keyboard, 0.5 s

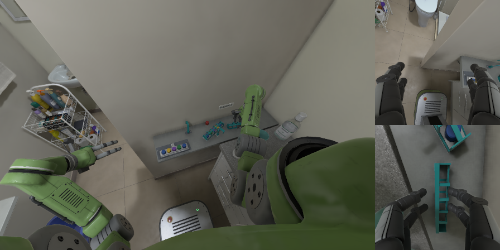R 349 665 511, 1 100 -1, -16 1 99, 41, tips 18 -29 147, 18 28 147, -18 29 147, -18 -29 147. L -392 543 245, 8 80 59, 88 -34 33, 126, tips 18 74 147, 18 -74 147, -18 -74 147, -18 74 147. Base. Head -16 53. Camera 1620, 0 80 60, 100 0 0

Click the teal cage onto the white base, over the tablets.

R> a1 w8 k1 x2 index 0 -2 0 middle 0 -1 0
